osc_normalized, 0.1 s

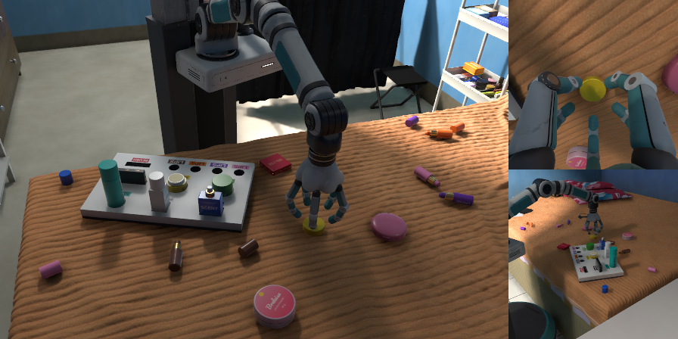R 748 -186 700, 0 0 -100, 96 -26 0, 66, tips 0 -41 147, 39 -12 146, 24 33 146, -24 33 147, -39 -12 147. Base. Camera 1283 -781 1398, -64 49 -59, 61 80 1

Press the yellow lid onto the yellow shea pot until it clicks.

[-0.001, -0.001, -0.051, -0.002, -0.002, -0.007, 0.16, 0.000, 0.000, 0.000, 0.000, 0.000, 0.000, 0.000, 0.000, 0.000, 0.000, 0.000, 0.000, 0.000, 0.000, 0.000, 0.000, 0.000, 0.000]
